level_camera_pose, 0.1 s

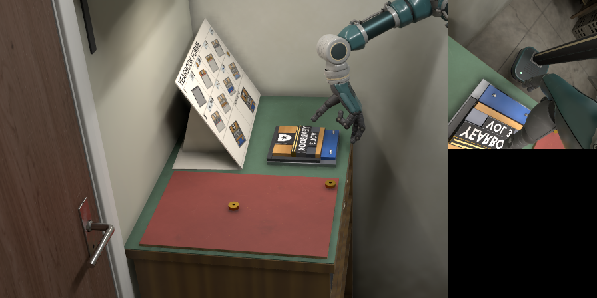R 205 1027 1727, -48 87 -5, 85 46 -25, 96, tips 15 -12 123, 24 106 124, 6 106 125, -9 40 66, -21 39 60. Base. Camera 1096, -5 52 85, 100 9 0
R551757682452587495585546475096t500500500i500500500m500500500r500500500l500500500 B500500500

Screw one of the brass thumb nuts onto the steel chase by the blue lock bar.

R551755682454589494587543475094t500508502i500494501m500497500r500501499
